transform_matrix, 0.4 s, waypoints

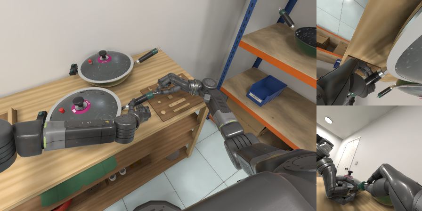R 512 -209 154, 15 88 -45, 44 35 83, 0, tips 16 41 124, 17 52 126, 7 44 73, -10 41 65, -21 39 59. L 520 -111 107, 97 -25 -2, 14 44 89, 24, tips 15 -27 124, 24 -66 126, 7 -66 125, -10 -43 55, -22 -42 51. Base. Head -22 50. Camera 64 -31 633, 59 -24 -77, -38 -93 0
right matrix: -0.887 0.436 0.150 0.512 0.319 0.347 0.882 -0.209 0.332 0.831 -0.447 0.154; gripper: 0.000; thumb: 0.016 0.041 0.124; index: 0.017 0.052 0.126; middle: 0.007 0.044 0.073; ring: -0.010 0.041 0.065; little: -0.021 0.039 0.059
left matrix: 0.209 0.135 0.969 0.520 0.862 0.442 -0.248 -0.111 -0.461 0.887 -0.024 0.107; gripper: 0.024; thumb: 0.015 -0.027 0.124; index: 0.024 -0.066 0.126; middle: 0.007 -0.066 0.125; ring: -0.010 -0.043 0.055; little: -0.022 -0.042 0.051
base: 0.000 0.000 0.000
head: -0.385 0.871

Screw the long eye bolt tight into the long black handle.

right matrix: -0.711 0.687 0.150 0.511 0.411 0.233 0.881 -0.209 0.571 0.688 -0.448 0.154; thumb: 0.016 0.045 0.123; index: 0.017 0.047 0.124; middle: 0.007 0.044 0.069; ring: -0.010 0.042 0.062; little: -0.021 0.040 0.055
left matrix: 0.209 0.135 0.969 0.520 0.862 0.443 -0.248 -0.110 -0.463 0.886 -0.023 0.107; gripper: 0.009; thumb: 0.017 -0.042 0.120; index: 0.023 -0.060 0.124; middle: 0.006 -0.054 0.120; ring: -0.010 -0.043 0.056; little: -0.021 -0.042 0.051
